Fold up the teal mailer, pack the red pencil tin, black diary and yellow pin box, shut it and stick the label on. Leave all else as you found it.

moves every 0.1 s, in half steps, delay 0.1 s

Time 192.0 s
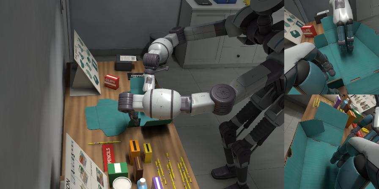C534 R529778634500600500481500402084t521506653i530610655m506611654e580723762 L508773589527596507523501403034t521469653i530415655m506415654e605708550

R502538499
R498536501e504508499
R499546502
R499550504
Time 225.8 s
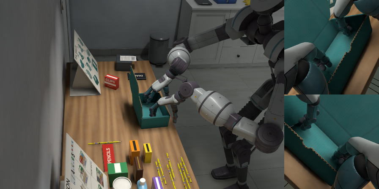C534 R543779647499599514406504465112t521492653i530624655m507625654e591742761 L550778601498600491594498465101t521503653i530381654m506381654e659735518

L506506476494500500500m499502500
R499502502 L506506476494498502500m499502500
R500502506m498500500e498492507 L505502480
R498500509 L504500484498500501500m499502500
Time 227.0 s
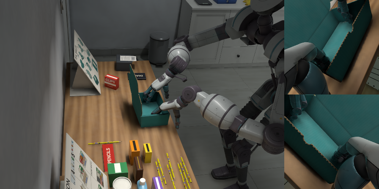C534 R543780650498599513407503463114t521492653i530624655m510627654e592740765 L552780592498599486593497463105t521503653i530381654m509374654e664733514

R495518514m493494501 L500512484m494517501
R495520514m490494502 L500514484m494519501
R495524514m489493502 L500514485m493520501
R495524514m489493502 L500514485m493522500
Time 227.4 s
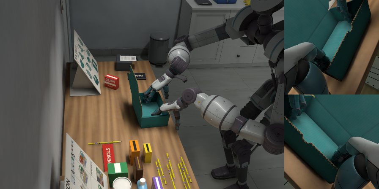C534 R543781650496599513408501462113t521492653i530624655m510627654e593741766 L552782592497599487592497462105t521503653i530381654m510374654e665733514

R493520514m490491502 L500512485m493523500
Rm490491502 L500512485m493524500
R494514510m490490502 L499510488m493525500
R495512505m489490502 L498506492m492526500
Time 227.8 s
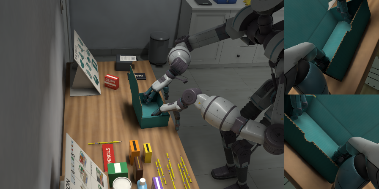C534 R543781650495599513408500461113t521492653i530624655m509627654e593741766 L552782592496599487592499461104t521503653i529382654m509375654e665733514

R497510503m489489502 L497504497i501500500m492526499
R497508503 L498502499m493525499
R498506501 L499502498m494522498
R500504500m493490501 L499500498
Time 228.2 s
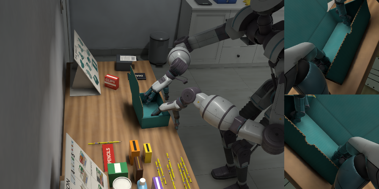C534 R543781648496599513408501462112t521492653i530624655m504625655e592742763 L552782594497599487592498462098t521503653i529383654m505385655e663734515

R500502500 L498498499i501498501
R499500498 L496496501m497514498
R499494496 L497494505m497511498
R501488496m496496500 L498492509i502497500m498508499
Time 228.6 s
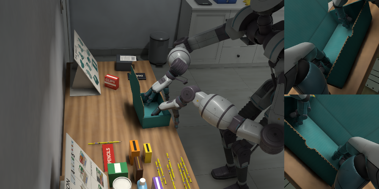C534 R543781647497599514407503463110t521492653i530624655m501621655e591742762 L551781596498599487593497463095t521503653i529383655m502391655e662735516

Rm497499500 L497490513501494498500i502497499m499504499
R500496500m499502500 L496488516506496498500m500500499
Rm500503499 L496486518509496502500i500499499m501496500
Rm502504499 L496486516509498504500i499501500m502494501
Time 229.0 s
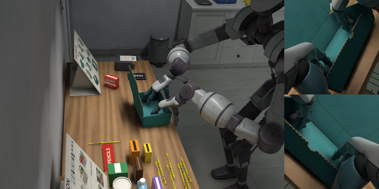C534 R543779646499599514406504465109t521492653i530624655m498617656e590742760 L551779598499599489594497465095t521503653i531380655m501395654e660735517

Rm502504499 L498492509m502493501
Rm503504500 Lm500494500
Rm502504500 L501502502i499501500m501494500
Rm503503500 L500502500502500499500m501495500
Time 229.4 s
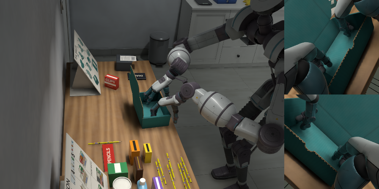C534 R543779646499599514406504466111t521492653i530624655m501622655e590742760 L550777601497600493594500465099t521503653i530381655m503387654e660736517

Rm504502500 L500502500m502496500
Rm503500500 Lm502497500
R500500500
Lm501499500
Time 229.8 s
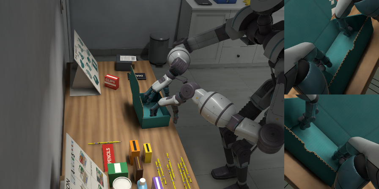C534 R543779646499599514406504466112t521492653i530624655m506625655e590742760 L550777601497600494594500465101t521503653i530382655m505381654e661736517

hold
L501502498498498499500m500501500
L506508490493496498500e497494497
L509514487491496498500
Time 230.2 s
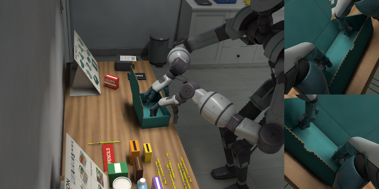C534 R543779646499599514406504466112t521492653i530624655m506625655e590742760 L550777601498600493594500466102t521503653i530382655m506380654e660736517

L508516492491498498500m500502500
L506518498494500500500
L504520501494500500500
R501498496 L502520499m499502500
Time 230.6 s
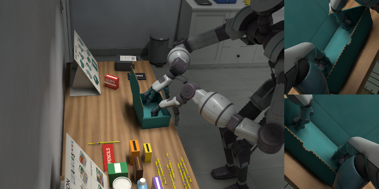C534 R543779646499599514406504466112t521492653i530624655m506625655e590742760 L552781599498599487594497467101t521503653i530382655m506381654e661736517

R504490484 L500520500
R505478480e487492483 L501524498
R501462487499498498500e483482492
R498450499497496497500e484478502 Li502499500
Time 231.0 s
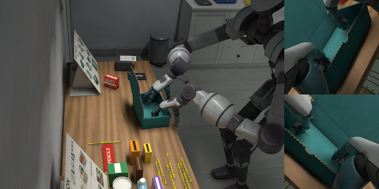C534 R544777644499599514406504466112t521492653i530624655m506625655e589742757 L552782599496599486594499467100t521503653i528382655m506382654e662737518

R497444505496494493500e486478508
R496444509496494493500e488476509 Li502499500m500502501
R493448514497496495500e492474515
R492464523 Li503499500
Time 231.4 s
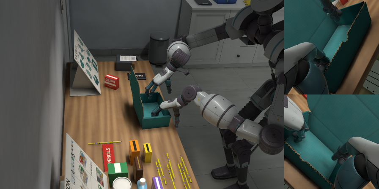C534 R545763645502599511408506462112t521492653i530624655m506625655e586736760 L552782599495599487594500467100t521503653i529382654m506382655e663737517

R488484532499498498500 Lm500501500
R488502532
R493516520
R496522507
